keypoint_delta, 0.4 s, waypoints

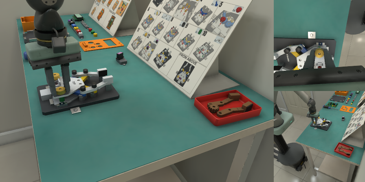R -185 310 514, 0 100 0, -85 0 -53, 23. Camera 363, 1 52 85, 100 -3 0

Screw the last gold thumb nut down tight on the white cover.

R500500500483500471518500529
